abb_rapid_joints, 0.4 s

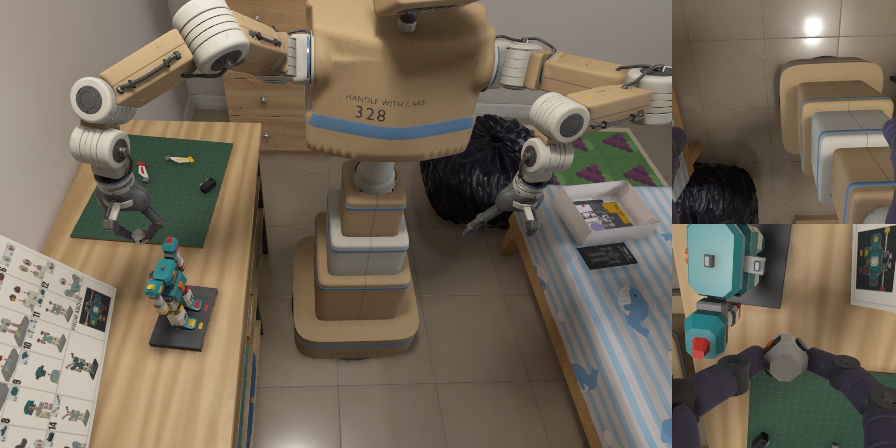R joints 132 12 121 89 48 39 -103, 360 -555 1044, 2 -2 -100, -4 -100 2, 22, tips 0 -18 145, 0 20 146. L joints 114 32 -100 117 -84 19 -96, 346 220 1026, 0 0 -100, 0 -100 0, 126, tips 0 75 146, 0 -74 147. Torso joints 529. Base. Camera 906 -231 1784, -61 9 -79, 6 100 7
T_ROB_R: MoveAbsJ [132.1,11.8,121.3,89.4,47.7,39.1,-103.2], vmax, fine, tool0;
T_ROB_R: g_MoveTo 21.5;
T_ROB_R: Set_thumb [0.0,-18.5,144.6];
T_ROB_R: Set_index [0.0,19.7,146.1];
T_ROB_L: MoveAbsJ [114.1,32.1,-99.6,116.8,-83.7,18.7,-95.8], vmax, fine, tool0;
T_ROB_L: g_MoveTo 126.1;
T_ROB_L: Set_thumb [0.0,74.6,146.0];
T_ROB_L: Set_index [0.0,-74.0,146.6];
Set_torso [528.7];
Set_base [0.0,0.0,0.0];

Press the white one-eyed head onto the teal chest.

T_ROB_R: MoveAbsJ [130.3,7.0,124.5,80.9,54.1,43.3,-121.7], vmax, fine, tool0;
T_ROB_R: g_MoveTo 6.6;
T_ROB_R: Set_thumb [0.0,21.1,117.3];
T_ROB_R: Set_index [0.0,-36.6,99.0];
T_ROB_L: MoveAbsJ [114.0,32.1,-99.7,116.8,-83.7,18.6,-95.9], vmax, fine, tool0;
Set_base [-0.2,0.0,0.0];
